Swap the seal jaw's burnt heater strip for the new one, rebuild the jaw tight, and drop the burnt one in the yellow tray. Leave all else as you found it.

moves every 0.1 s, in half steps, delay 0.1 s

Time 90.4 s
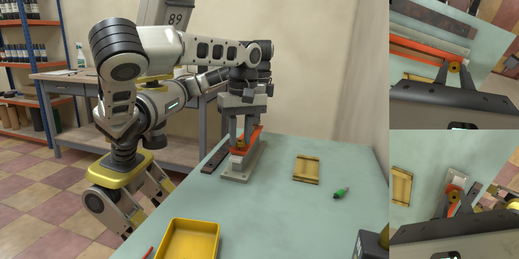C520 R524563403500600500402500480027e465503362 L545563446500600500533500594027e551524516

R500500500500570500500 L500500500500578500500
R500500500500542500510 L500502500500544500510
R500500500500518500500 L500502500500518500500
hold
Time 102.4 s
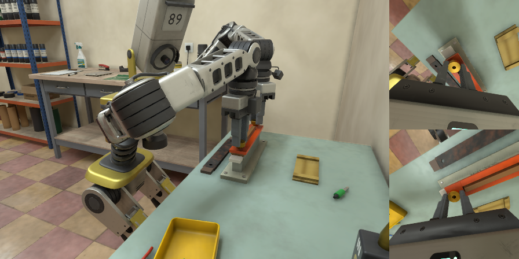C520 R524562403500600500561500580027e475525353 L544563446500600499532500405027e534498517

R500500500500612500500 L500500500500614500500e524526503
R500500500500612500500 L500500500500614500500
R500500500500614500500e490478506 L500500500500612500500
R500500500500614500500 L500500500500612500500
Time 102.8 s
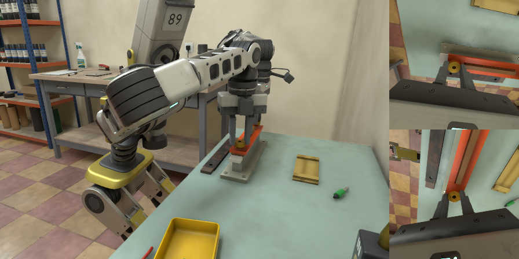C520 R524562403500600500600500509027e473520354 L544563446500600500451500413027e539505518

R500500500500614500500 L500500500500614498500
R500500500500614500500e488478508 L500500500500614500500
R500500500500612500500 L500500500500614500500
R500500500500612500500 L500500500500612500500e513524499
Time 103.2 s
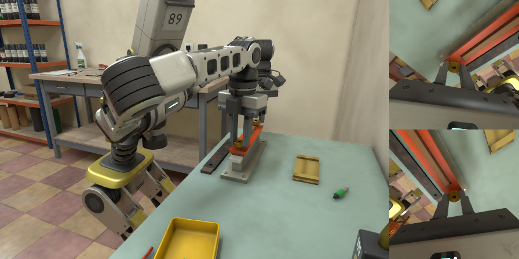C520 R524562403500600500573500432027e471516355 L544563446500600500403500477027e544511518

R500500500500614500500e487476511 L500500500500612500500
R500500500500614500500 L500500500500614500500
R500500500500614500500 L500500500500614500500
R500500500500612500500e489476514 L500500500500614500500
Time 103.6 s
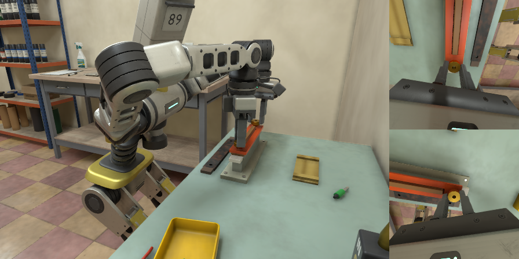C520 R524563403500600500488500401027e468511358 L544563446500600500424500565027e547517517

R500500500500612500500 L500500500500612500500
R500500500500614500500 L500500500500612500500e509518498
R500500500500614500500 L500500500500614500500
R500500500500614500500 L500500500500614500500
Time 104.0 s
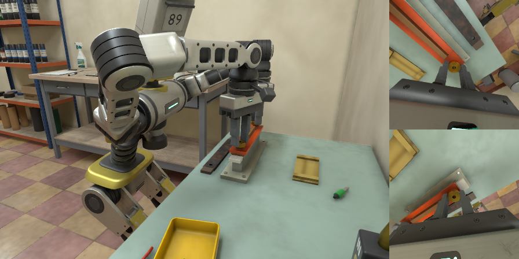C520 R524563403500600500425500434027e466506361 L544563446500600500486500599027e550522516

R500500500500612500500e493486511 L500500500500614500500e502508498
R500500500500606500500 L500500500500608500500e498496502
R500500500500578500500 L500500500500578500500
R500500500500544500510 L500500500500544500510
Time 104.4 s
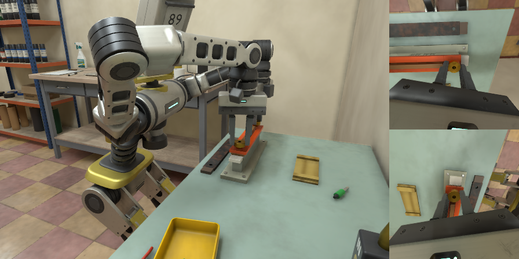C520 R524563403500600500402500519027e464502363 L544563446500600500571500570027e551524516

R500500500500518500500 L500500500500518500500
hold
hold
R500500500500492500500 L500500500500492500500
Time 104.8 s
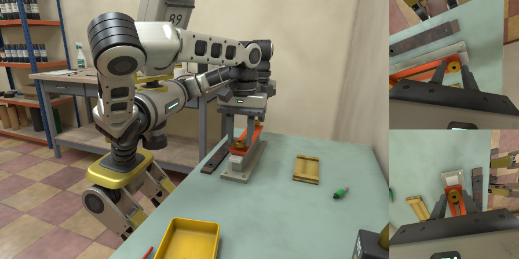C520 R524563403500600500408500539037e463501365 L544563446500600500584500555037e551525516

R500500500500454500500 L500500500500454500500
R500500500500412500500 L500500500500412500500e493480505
R500500500500390500500 L500500500500390500500
R500500500500386500500 L500500500500386500500
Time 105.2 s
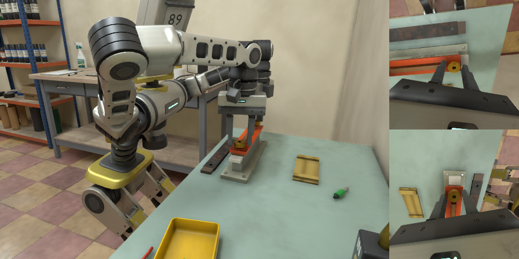C520 R524563403500600500400500507037e464503362 L544563446500600500562500579037e550523516

R500500500500388500500 L500500500500386500500e488474506
R500500500500388500500 L500500500500388500500
R500500500500386500500 L500498500500388500500
R500502500500386500500e508522490 L500500500500386500500e485474505
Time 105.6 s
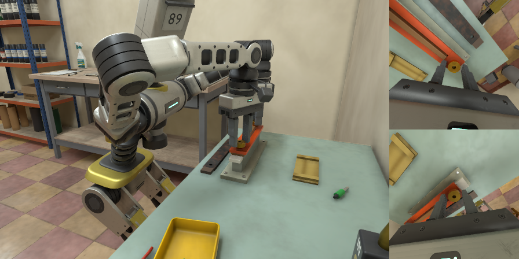C520 R524562403500600500427500431037e467509358 L544563446500600501483499599037e548517517

R500500500500388500500 L500500500500386500500
R500498500500388500500 L500500500498388500500
R500500498500386500500e510520490 L500500500498388500500e483472504
R500500500500386500500 L500500500500386500500
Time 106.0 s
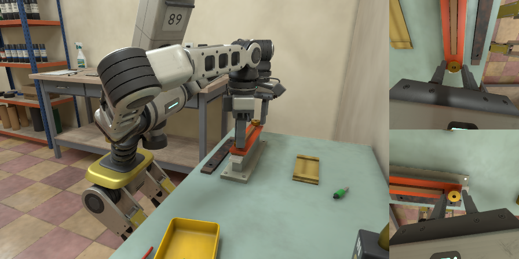C520 R524562403500600500502500400037e470514356 L544563446500600500416500554037e545512518

R500500502500386500500 L500498500500386500500
R500502500500388500500e510520494 L500500500500386500500e478470499
R500500500500388500500 L500500500500388500500
R500498500500386500500 L500500500500388500500
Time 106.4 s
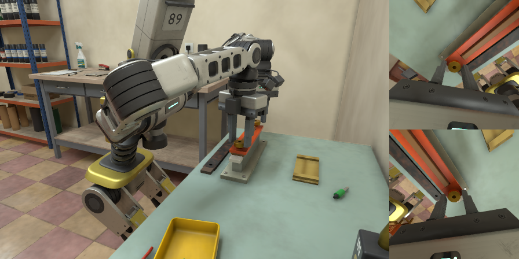C520 R524563403500600500569500427037e472519354 L545563446500600500401500484037e541506518

R500500500500386500500e509518496 L500500500500386500500e472470496
R500502500500388500500 L500500500500386500500
R500500500500388500500 L500498500500388500500
R500500498500386502500e509514498 L502500500500388500500
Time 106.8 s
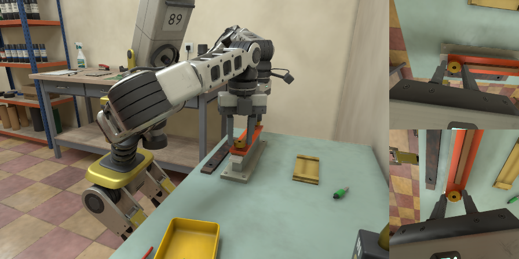C520 R524562403500600500599500512037e474523353 L544563446500600500455500411037e535500517

R500500500500386502500 L500500500500386500500e462466487
R500500500500386500500 L498498500500386500500
R500500500500386500500 L500498500500388500500e472478488
R500500500500388500500e502508498 L502500500500388500500e485490493
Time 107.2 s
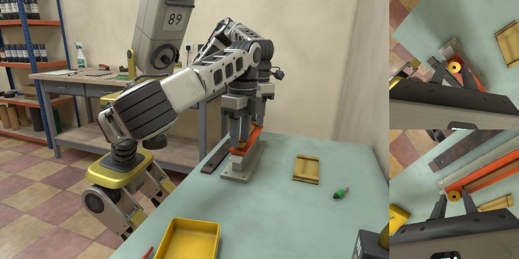C520 R524562403500600500558500582037e476526353 L544563446500600500536500407037e527493515

R500500500500388500500e498498500 L500500500500386500500e491494496
R500498500500392500500 L500500500500392500500
R500500500500420500500 L500500500500422500500
R500500500500452500500 L500500500500454500500
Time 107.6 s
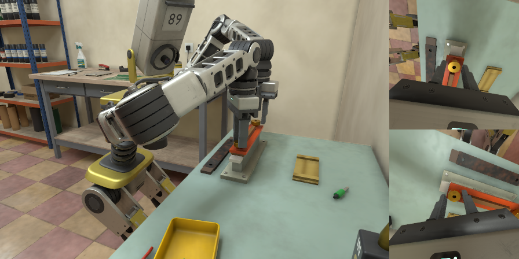C520 R524562403500600500480500598037e477528352 L545563446500600500593500463037e524491513

R500500500500478500500 L500500500500478500500
hold
hold
R500500500500502500463 L500500500500502500463
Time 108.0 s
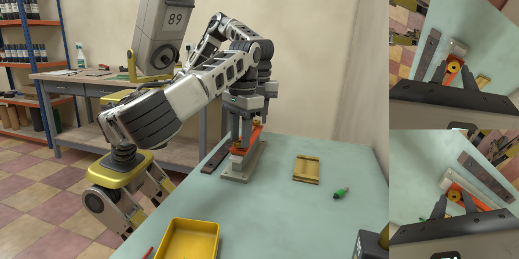C520 R524562403500600500458500591037e477529352 L545563446500600500599500484037e522489512

hold
hold
hold
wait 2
R500500500500546500500e493484503 L500500500500546500500
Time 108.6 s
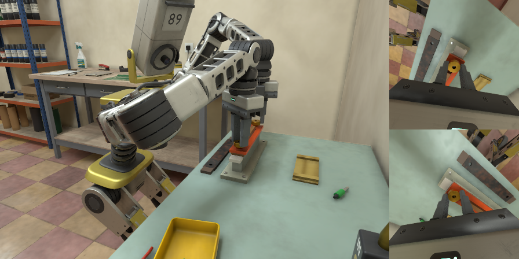C520 R524562403500600500459500591027e477529352 L544563446500600500599500483027e522489512

R500500500500592500500 L500500500500592500500
R500500500500612500500 L500500500500612500500
R500500500500612500500 L500500500500612500500
R500500500500612500500e491480504 L500500500500612500500
